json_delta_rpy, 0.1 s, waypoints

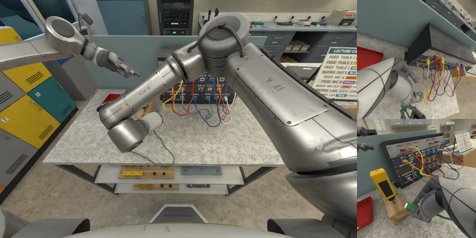R 510 148 990, 55 41 -73, 59 -81 0, 7, tips 15 32 135, 17 62 136, 7 49 68, -11 47 60. L 613 187 1167, -32 -85 -42, -81 1 59, 16, tips 15 -28 134, 16 -74 135, 7 -47 81, -11 -43 71. Base. Head 0 48. Camera 135 4 1412, 67 0 -74, 0 -100 0

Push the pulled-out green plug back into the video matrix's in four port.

{"right": {"position": {"x": -14.5, "y": -23.2, "z": 88.8}, "rotation": {"roll": -0.4, "pitch": 0.0, "yaw": -15.3}, "grip": 0.00, "thumb": {"thumb_x": 5.0, "thumb_y": 34.4, "thumb_z": -14.0}, "index": {"index_x": 7.1, "index_y": -32.7, "index_z": -16.8}, "middle": {"middle_x": -0.1, "middle_y": -0.2, "middle_z": 0.2}, "ring": {"ring_x": 0.0, "ring_y": 0.1, "ring_z": 0.0}}, "left": {"position": {"x": -0.1, "y": -0.1, "z": -0.1}, "rotation": {"roll": 0.4, "pitch": -0.3, "yaw": 0.7}, "thumb": {"thumb_x": -0.4, "thumb_y": -0.3, "thumb_z": 0.8}, "index": {"index_x": -0.1, "index_y": 0.2, "index_z": 0.0}, "middle": {"middle_x": 0.0, "middle_y": 0.0, "middle_z": 0.1}, "ring": {"ring_x": 0.0, "ring_y": -0.3, "ring_z": -0.5}}, "base": {"forward": 0.1, "left": -0.5, "turn_left": 0.0}, "head": {"pan": 0.0, "tilt": -0.2}}
